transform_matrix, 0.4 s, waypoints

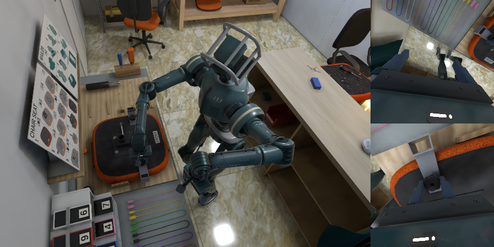R 527 13 118, 0 -1 -100, 95 -32 0, 37. L 449 366 385, 0 0 -100, 0 -100 0, 110. Base. Camera 732 640 1277, -37 -50 -78, -85 52 7
right matrix: 0.324 0.946 -0.002 0.527 0.946 -0.324 -0.006 0.013 -0.007 0.000 -1.000 0.118; gripper: 0.037
left matrix: 1.000 -0.001 0.000 0.449 -0.001 -1.000 0.000 0.366 0.000 0.000 -1.000 0.385; gripper: 0.110
base: 0.000 0.000 0.000

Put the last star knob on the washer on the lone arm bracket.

right matrix: 0.947 0.322 0.002 0.527 0.322 -0.947 -0.007 0.013 0.000 0.008 -1.000 0.117; gripper: 0.027
